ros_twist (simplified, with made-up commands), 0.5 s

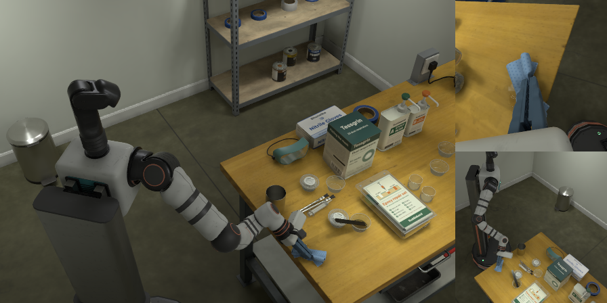R 185 -604 18, -14 -71 -69, -98 19 0, 2. Camera -769 -603 1458, 68 19 -71, 25 -97 -2

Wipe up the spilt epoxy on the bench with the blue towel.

twist: {linear: {x: 0.054, y: -0.002, z: 0.000}, angular: {x: 0.09, y: -0.02, z: 0.10}}
gripper: {position: 0.000}
